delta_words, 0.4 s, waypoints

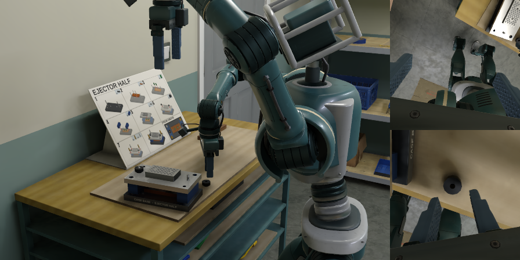R 44 651 1425, 0 100 0, -9 0 100, 39. L -62 217 1094, 0 100 0, 27 0 96, 110. Base. Camera 713, 0 34 94, 100 0 0

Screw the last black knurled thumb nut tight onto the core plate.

R left 9 down 38 near 2 tipaway 0 close 1 L right 0 B500500500
